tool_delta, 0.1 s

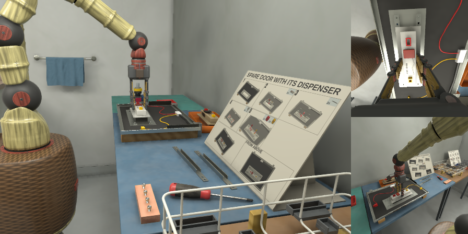R -159 248 1160, 1 100 -2, 97 0 24, 40. Camera 301, 1 25 97, 100 -2 0

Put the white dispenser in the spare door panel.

R499500505500501500490
